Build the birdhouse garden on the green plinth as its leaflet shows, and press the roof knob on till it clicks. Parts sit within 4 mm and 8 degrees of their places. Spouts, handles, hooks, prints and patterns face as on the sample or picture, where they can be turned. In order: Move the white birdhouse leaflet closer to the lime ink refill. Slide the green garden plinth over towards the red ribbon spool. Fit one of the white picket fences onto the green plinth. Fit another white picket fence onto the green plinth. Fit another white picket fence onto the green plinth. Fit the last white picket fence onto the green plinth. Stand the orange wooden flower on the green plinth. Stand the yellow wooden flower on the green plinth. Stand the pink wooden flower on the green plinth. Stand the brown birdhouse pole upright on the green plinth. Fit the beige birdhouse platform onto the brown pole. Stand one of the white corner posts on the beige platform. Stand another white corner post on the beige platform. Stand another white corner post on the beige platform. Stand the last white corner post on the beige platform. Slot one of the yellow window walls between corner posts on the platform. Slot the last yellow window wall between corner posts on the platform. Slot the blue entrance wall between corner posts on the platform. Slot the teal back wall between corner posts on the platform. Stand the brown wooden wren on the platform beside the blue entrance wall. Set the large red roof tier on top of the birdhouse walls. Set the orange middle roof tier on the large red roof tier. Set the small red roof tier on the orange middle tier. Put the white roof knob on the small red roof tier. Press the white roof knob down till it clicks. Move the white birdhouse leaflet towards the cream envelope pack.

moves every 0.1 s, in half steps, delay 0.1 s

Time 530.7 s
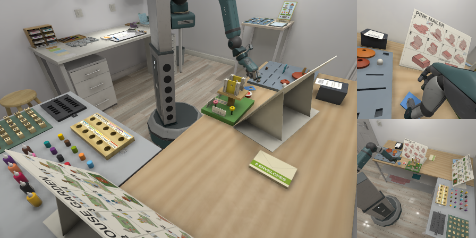C538 R607625497539592502519494402035t515512611i515581612m506543574e551504559

R497522494513522485500
R499526496508512490500
R500526500503504497500
R500520500
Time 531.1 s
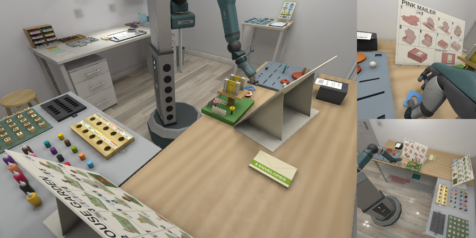C538 R607630496546589504508500400035t515512611i515581612m506543574e551509558

R500510500
hold
R499502501
hold
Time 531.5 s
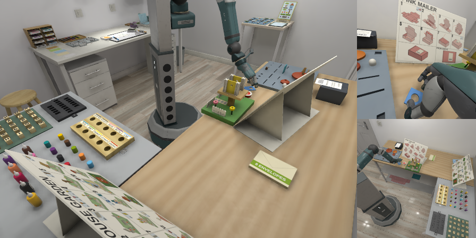C538 R607632496546589504509500400035t515512611i515581612m506543574e551510557

hold
hold
R507510502500500497500t500502500i500498500m501500499
R515518505500502494500t500503500i500497500m501500497
R514524506t500501500i500499500m501500500
